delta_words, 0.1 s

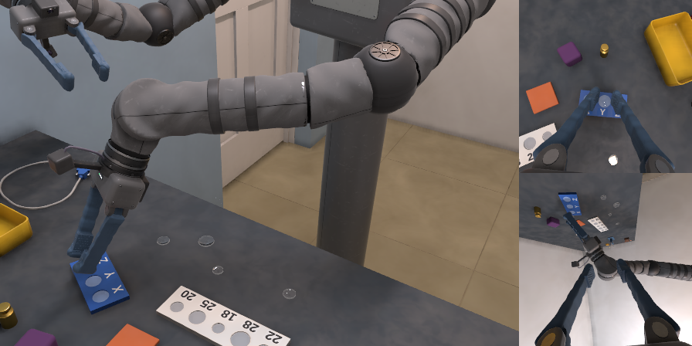R -286 314 778, 62 44 -66, 72 2 69, 46. L -267 527 572, -44 87 -24, -49 0 87, 24. Camera 1389, 0 55 84, 100 0 0

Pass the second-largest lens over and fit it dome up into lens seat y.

R right 0 tipaway 0 L left 1 down 3 tipaway 0 close 2
